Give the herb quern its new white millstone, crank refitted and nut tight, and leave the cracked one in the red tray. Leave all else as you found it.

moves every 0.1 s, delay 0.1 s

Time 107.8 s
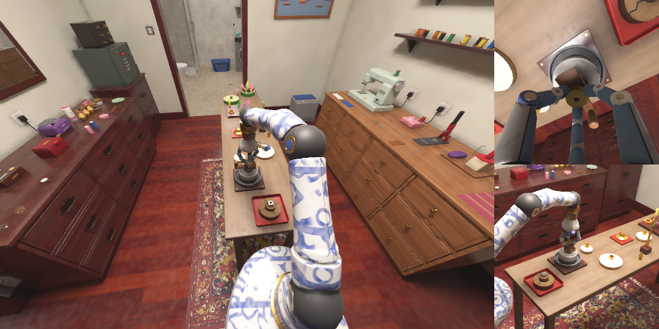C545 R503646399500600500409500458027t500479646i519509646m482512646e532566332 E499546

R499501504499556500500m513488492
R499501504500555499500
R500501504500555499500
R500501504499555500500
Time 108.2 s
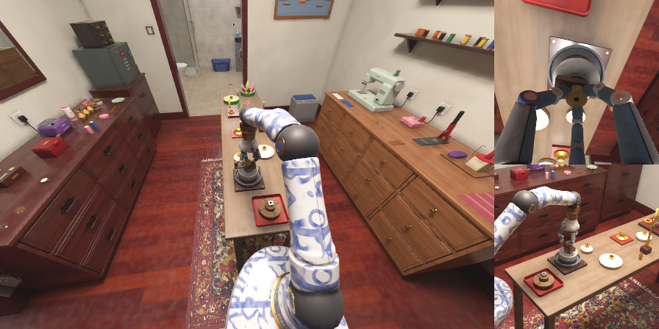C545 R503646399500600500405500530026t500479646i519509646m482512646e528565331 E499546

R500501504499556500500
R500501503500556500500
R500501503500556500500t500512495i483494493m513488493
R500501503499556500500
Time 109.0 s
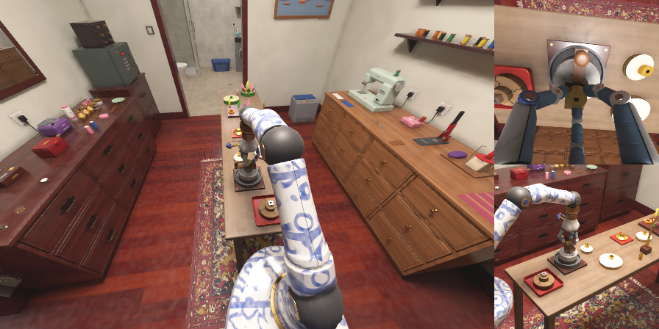C545 R503645399500600500549500587026t500479646i518509646m482511646e517565328 E499546

R500502503499555500500
R500502503499556500500
R500502503500556499500
R500502503500555499500
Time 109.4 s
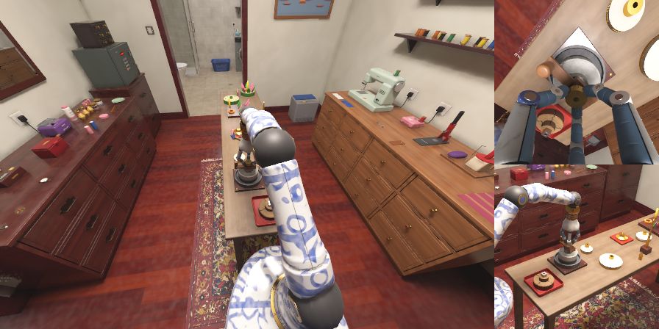C545 R503645399500600500595500532026t500478646i518509646m481511646e514565328 E499546

R500502503500555500500
R500502503499555500500i485494493m514488492
R499502503499550499500
R499502503499541499500
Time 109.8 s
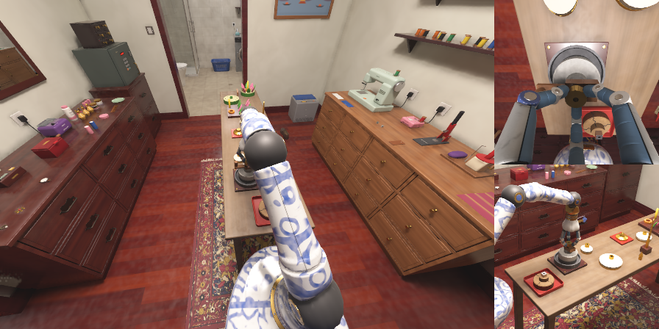C545 R503645399500600500583500444026t500478646i517509646m481511646e508567327 E499546

R499502503500524499500
R499502503500509500500
hold
hold
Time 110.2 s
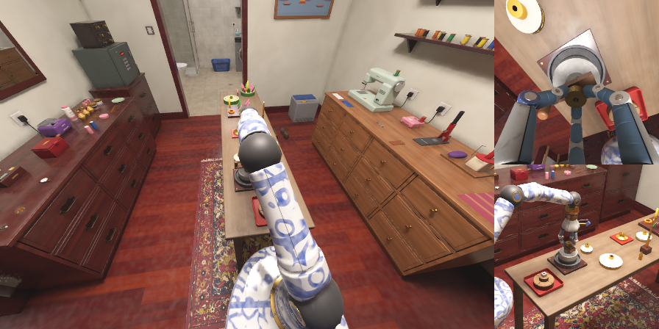C545 R503645399500600500562500421026t500478646i517509646m481511646e507567326 E499546

R499501503500497499500t500506497i493497497m508494496
R499500504500493499500t500499500i499500500m501500500
R499500503500485500500i501500500m499501500
R499500503500475500500t500499500i502500500m499501500
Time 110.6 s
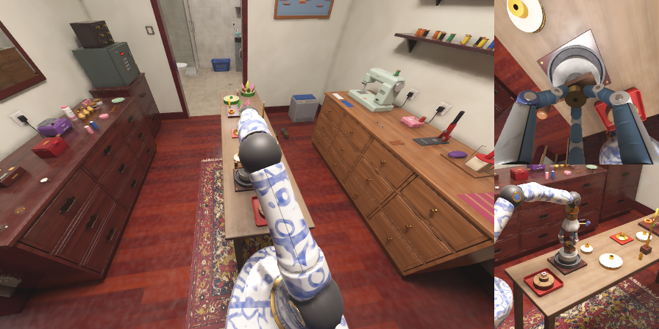C545 R503645399500600500568500426029t500477646i518510646m479511647e508567326 E499546

R499500503500461500500t500498500i502501500m499501500
R499500503500450500500m499501500
R499500503500445500500i501500500m499501500
R499501503500444500500
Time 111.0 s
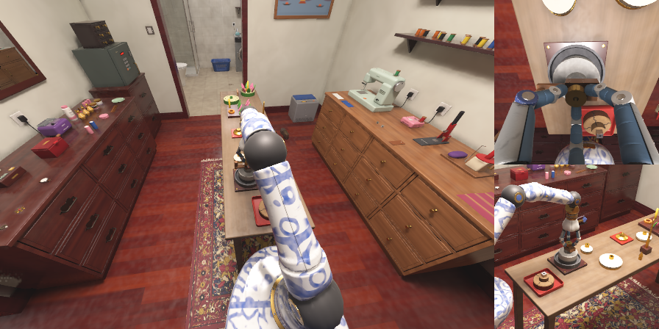C545 R503645399500600500598500479033t500475646i520511646m478512647e512566327 E499546

R499500504500444501500i502501500
R500500504500444501500
R500500503500445500500
R499501503500444500500i501501500
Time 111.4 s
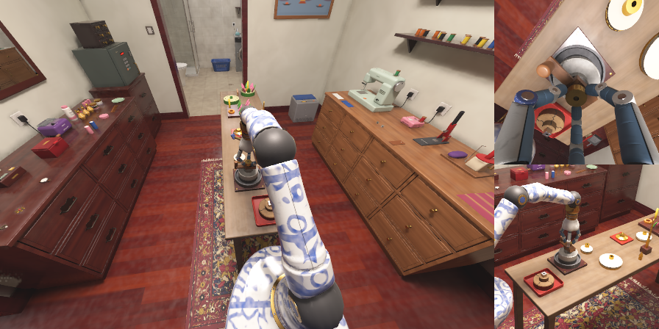C545 R503645399500600500587500550034t500475646i521512647m478512647e515565328 E499546

R499501503500445500500t500499500m499501500
R500501503500445501500
R500500503500445501500
R499500504500444500500
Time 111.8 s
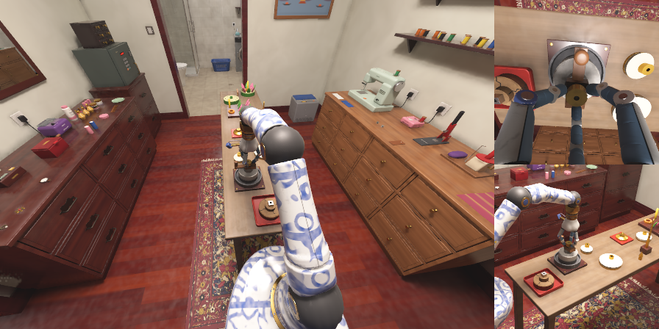C545 R503645399500600500511500599036t500474646i522513647m477513647e522564329 E499546

R499501504500444500500
R499501503500444501500
R500501503500445501500
R500500503500445500500
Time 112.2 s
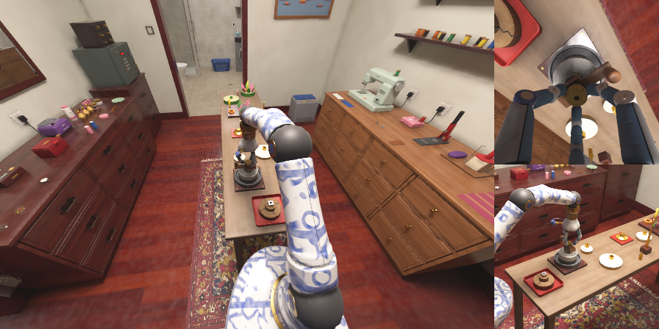C545 R503645399500600500441500581037t500474646i522513647m477513647e525565330 E499546

R499500503501445500500
R499501503501445500500
R499501503500444500500
R499500504500445501500
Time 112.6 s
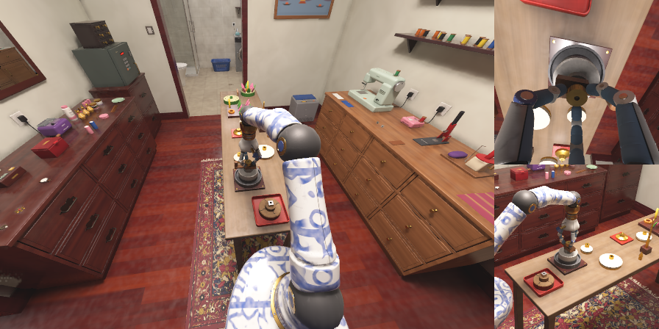C545 R503645399501600501400501501037t500474646i522513647m477513647e531565332 E499546

R499500504500444501500
R500500503500445500500
R499500503500445500500
R499500503501444501500
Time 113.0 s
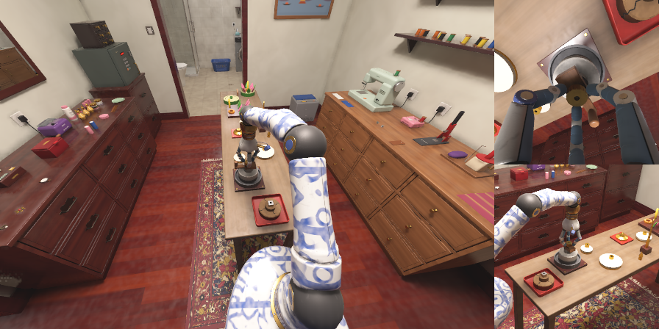C545 R503645399500600500433500426037t500474646i522513647m477513647e535567334 E499546

R499501503501445501500
R500502503501445500500
R499502504500451500500
R499501504500459501500
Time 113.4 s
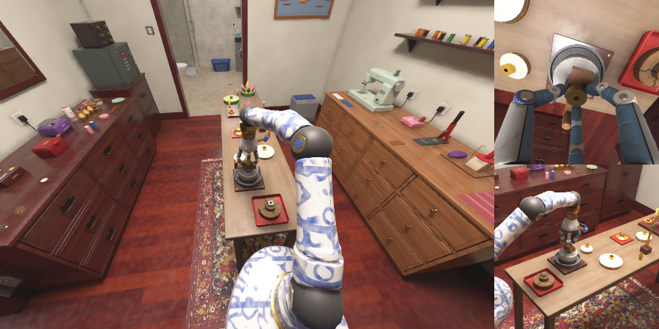C545 R503646399500600500508500400037t500474646i522513647m477513647e540569335 E499546

R499501504500476501500
R499500503500492500500
R499500503
hold
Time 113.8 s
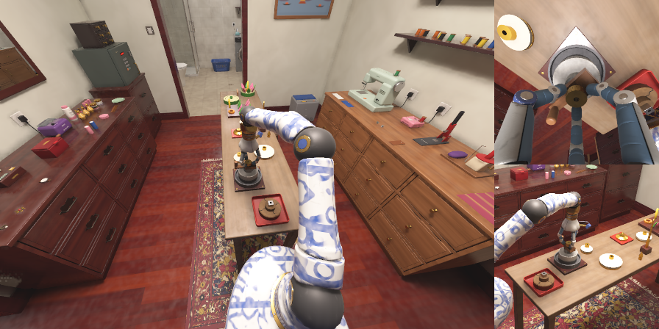C545 R503646399500600500537500407037t500474646i522513647m477513647e541570336 E499546

Rt500502500i498499500m502499500
R499500504500502501500t500504500i496498500m504497500
R499500504500505501500
R499500504500513500500t500504500i496498500m504497500
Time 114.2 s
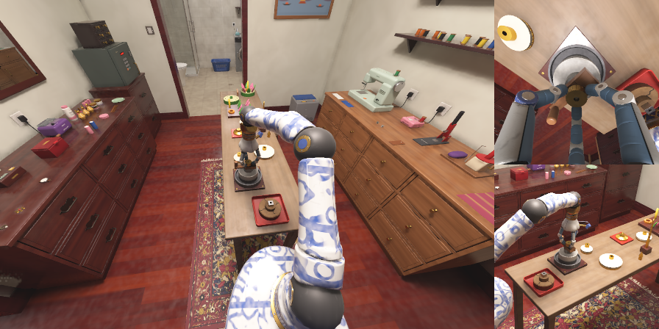C545 R503646399500600500534500406031t500477646i520512647m480512647e541570336 E499546

R499501503500524500500t500500501i499499499m501500499
R499501503499539500500t500505498i493496497m507496497
R500501503499550500500t500509495i487493493m513492493
R499500504499554500500t500513494i483492492m516488492
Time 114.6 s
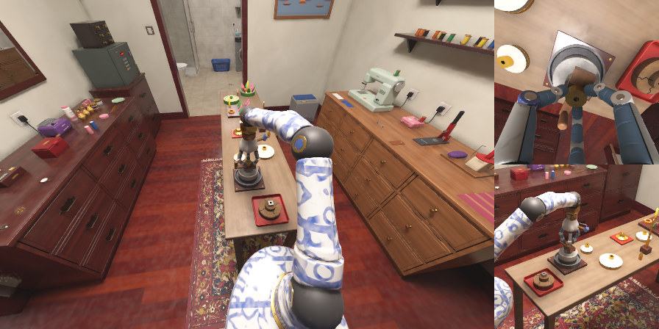C545 R503646399500600500481500402028t500478646i519510646m482512646e538568334 E499546

R499500504499556500500m515488492
R499500504500555500500i485493493m514488492
R499500504500556499500
R500500504499555499500
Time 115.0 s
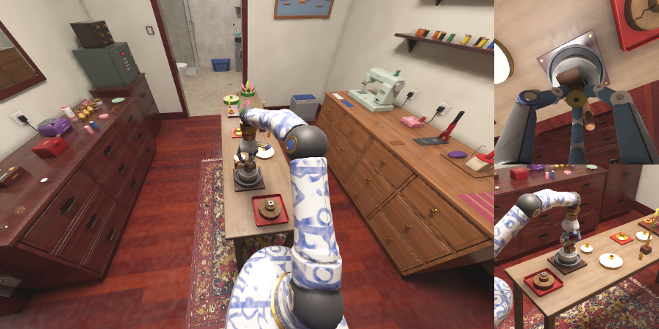C545 R503646399500600500414500448027t500479646i518510646m482512646e533566333 E499546

R500500504499556500500
R500500504500556500500
R500501504500555500500
R500501504499556500500m513487492
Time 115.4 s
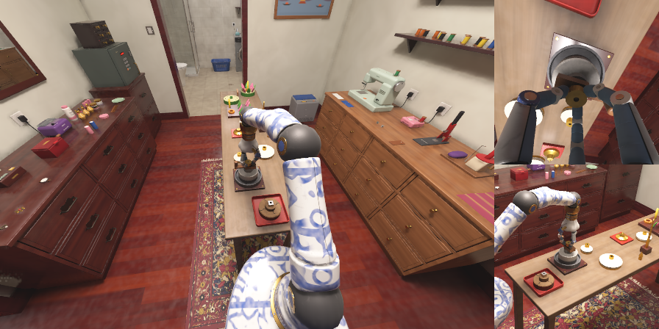C545 R503646399500600501404500529027t500478646i518510646m482512646e528565331 E499546

R500501504499556500500
R500501503499556499500
R500501503499556499500
R500501503499555500500
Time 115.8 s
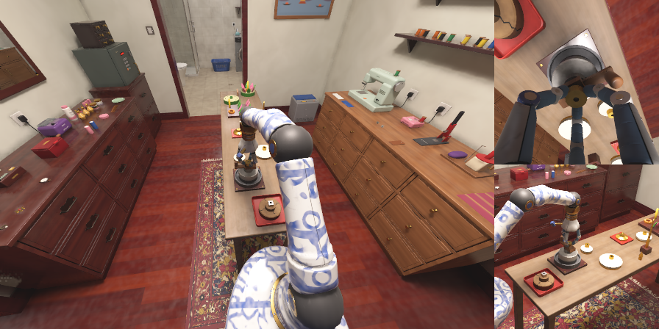C545 R503646399500600500458500591026t500478646i518510646m482511646e523565330 E499546

R501501503499556500500i485494493m513487492
R501501503499555499500
R500501503499555499500
R500501502500556500500
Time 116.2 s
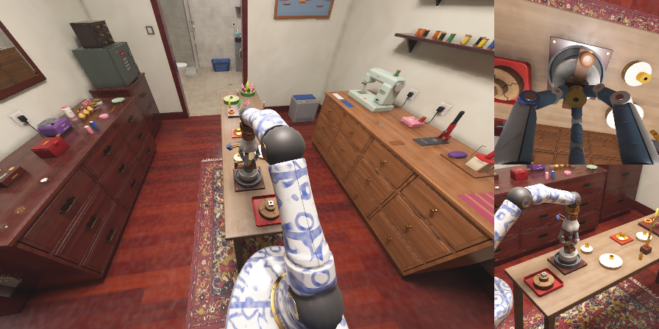C545 R503646399500600500529500596026t500478646i518510646m482511646e520565329 E499546

R500501502500556500500
R500501502499556499500
R500501502499555499500
R500502502500555499500
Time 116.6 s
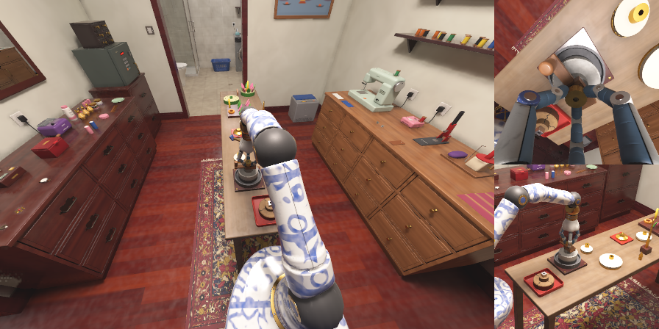C545 R503646399500600500591500542026t500478646i517510646m481511646e515565328 E499546

R500502503500556500500
R499501503499556500500
R499501503499554499500
R499502503500550499500
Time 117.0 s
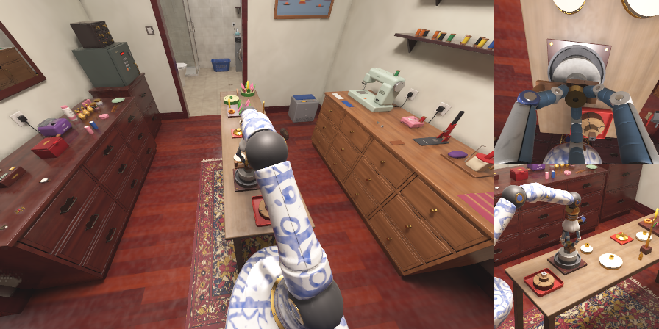C545 R503646399500600500588500452026t500478646i517510646m481510646e509567327 E499546

R499502503500541499500
R499501503500524500500
R499501504500508500500
Ri487494494m513487492
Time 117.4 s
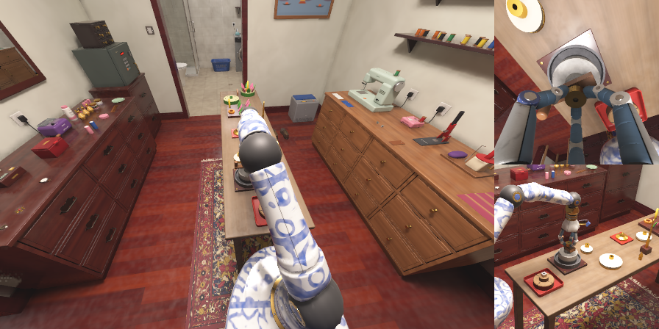C545 R503646399499600500563501422026t500478646i517510646m481510646e507567326 E499546

Rt500509496i492497497m508490495
Rt500507497i494497497m507492496
R498500503500498499500t500502499i498499499m503497499
R498499503500495499500t500499500i501500500m501500500
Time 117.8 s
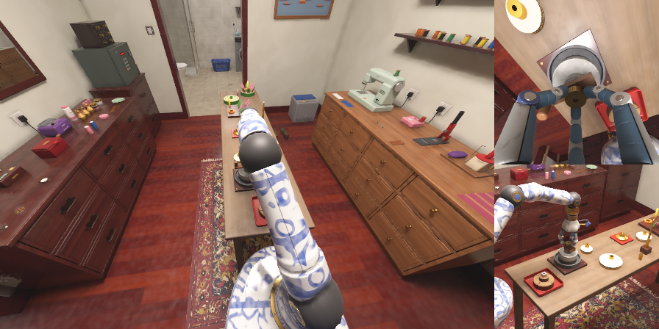C545 R503646399500600500564500423028t500478646i517511646m480510646e507567326 E499546

R499499503500486500500t500499500i501500500m500501500
R499500504500475500500t500498500i501500500m499501500
R499500504500461500500i501500500m498501500
R499500503500450500500t500499500
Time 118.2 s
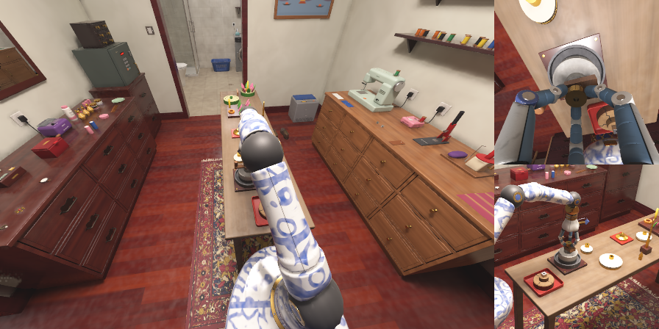C545 R503645399500600500587500451032t500475646i519512646m478511646e509567327 E499546

R500500503500446500500i501499499
R500501503500445500500
R499501503500445501500
R499500503500444501500
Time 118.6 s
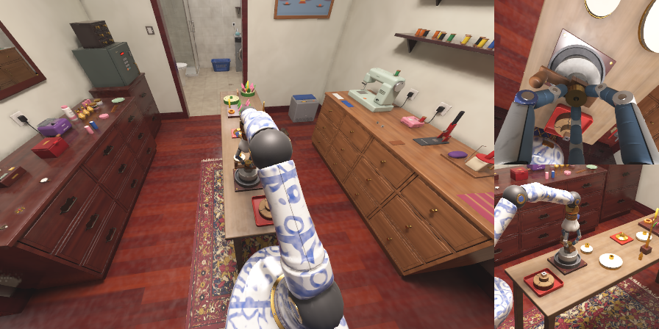C545 R503646399500600500598500521033t500475646i520512646m477512647e513565327 E499546

R500500504500444500500i499500500
R500500504500445500500
R499501503500445500500
R499501503500444500500
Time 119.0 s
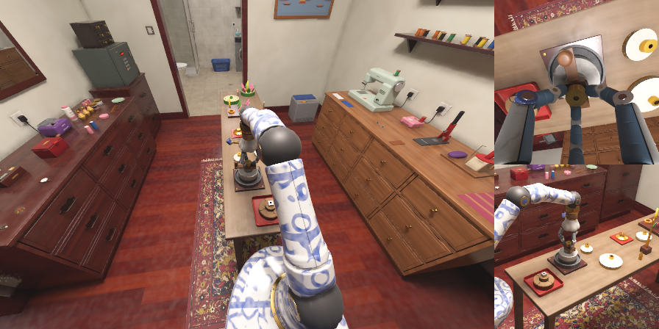C545 R503645399500600500541500591033t500475646i520512646m477512647e519565329 E499546

R500501503500445500500
R500501503500445501500
R499500503500445501500
R499500503500444500500i500499500
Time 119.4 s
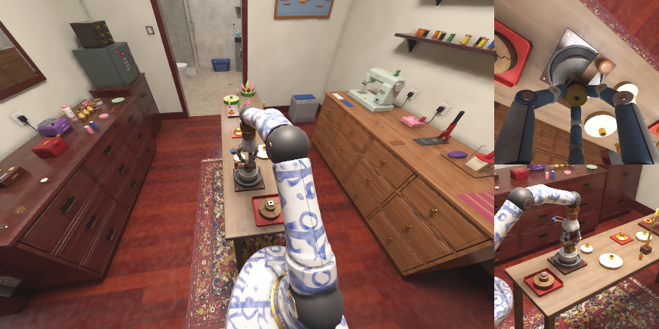C545 R503645399500600501459499591033t500475646i520513646m477512647e524564330 E499546

R499501503500445500500
R500501503500445500500
R500500503500445500500
R500500503500444500500
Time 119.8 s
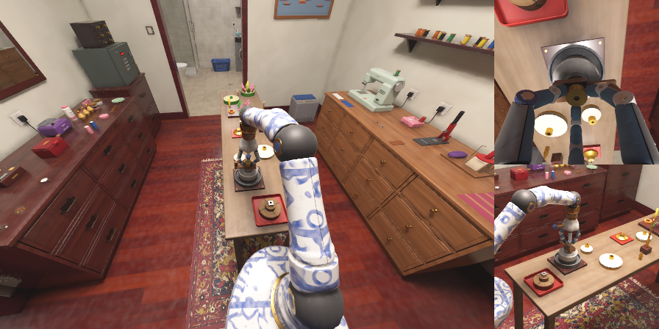C545 R503645399500600500409500541034t500475646i520513646m477512647e527565331 E499546

R499500504500444501500
R499500504500445501500
R500501503501444500500
R499501503501444500500
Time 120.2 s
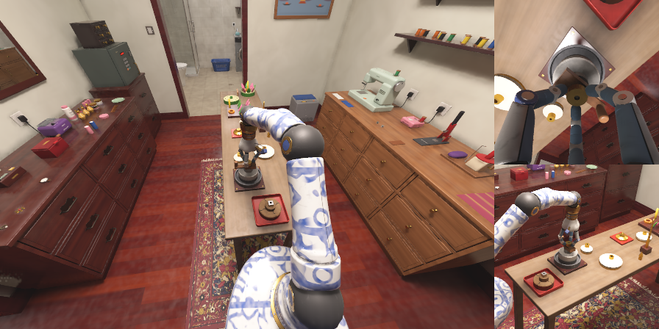C545 R503645399500600500408500460034t500475646i520512646m477512647e532566332 E499546

R499500503500445500500
R499500504500444501500i498499500
R499501504500444501500i501500500
R499501503501446501500
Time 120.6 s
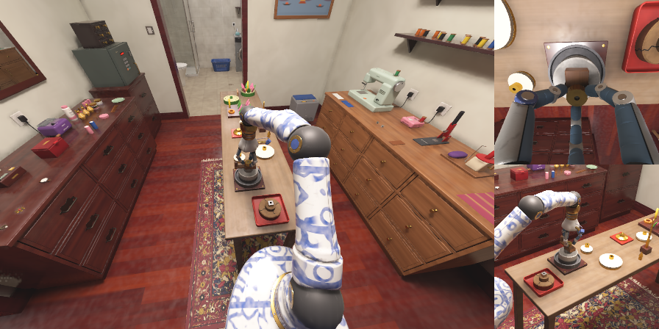C545 R503646399500600500479500402034t500475646i520513646m477512647e538568335 E499546

R499501503501451501500i502500500
R500501503500459500500m500501500
R500501504500476500500t500499500i501501500
Ri501501500
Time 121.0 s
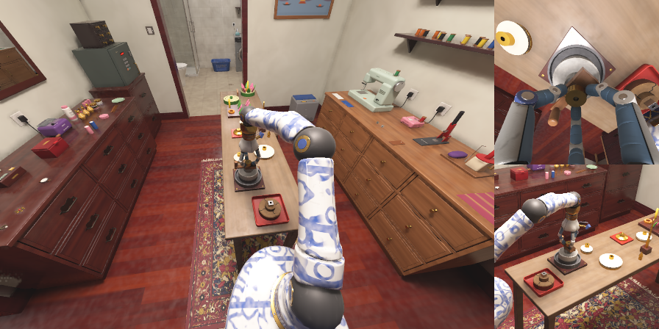C545 R503646399500600500536500407035t500475646i522512646m478512647e541570336 E499546

hold
hold
R499501504500501500500t500502500i499499500m503499500
R499501503500504500500t500504500i497498500m504498500
R499500503500514500500m504498500
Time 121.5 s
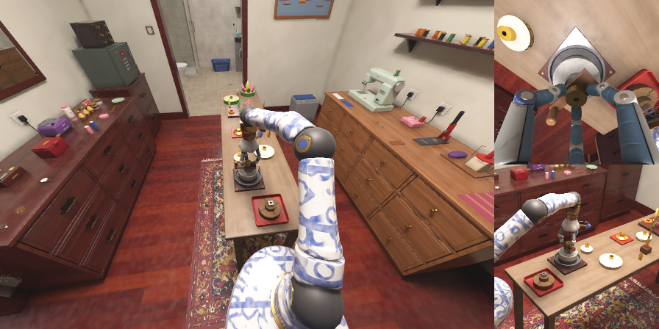C545 R503646399500600500536500407035t500474646i522513646m478512647e541570336 E499546

R499500503500525500500t500504500i497498500m505497500
R499501504499538500500t500499500i497498500m500500499
R500501504499549501500t500501500i500500501m501499499
R499501504500554500500t500505498i494497498m507494497
